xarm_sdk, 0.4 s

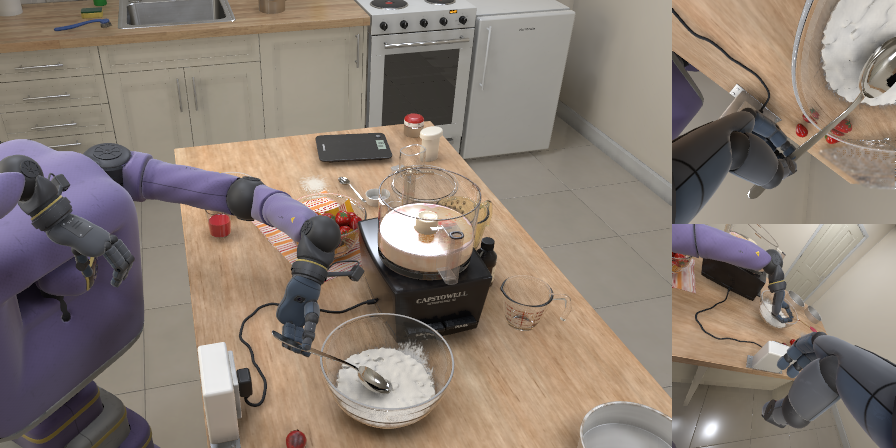R 364 -25 261, 0 0 -100, 97 26 0, 44, tips 17 11 106, 26 70 106, 7 70 106. L 686 90 157, 58 -80 -13, 53 25 81, 0, tips 17 -33 105, 26 -45 106, 7 -45 106. Camera 1150 -587 948, -42 72 -55, 86 51 0
right.set_servo_cartesian([364.4, -25.3, 260.7, 179.8, 0.1, 104.9])
right.set_gripper_position(452)
right.move_thumb(16.9, 10.6, 105.6)
right.move_index(26.3, 70.1, 106.3)
right.move_middle(7.2, 70.1, 106.3)
left.set_servo_cartesian([685.8, 90.2, 157.5, 98.8, 34.7, 41.1])
left.set_gripper_position(0)
left.move_thumb(17.3, -33.1, 104.7)
left.move_index(26.3, -45.2, 105.9)
left.move_middle(7.2, -45.3, 105.9)

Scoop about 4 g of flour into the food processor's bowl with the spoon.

right.set_servo_cartesian([364.4, -25.2, 260.6, 179.9, 0.1, 104.9])
right.set_gripper_position(449)
right.move_thumb(17.0, 10.5, 105.6)
right.move_index(26.3, 69.4, 106.3)
right.move_middle(7.2, 69.4, 106.3)
left.set_servo_cartesian([693.5, 96.8, 148.4, 99.1, 30.8, 41.1])
left.move_thumb(20.2, -54.8, 94.3)
left.move_index(26.3, -30.0, 97.1)
left.move_middle(7.2, -37.5, 102.1)
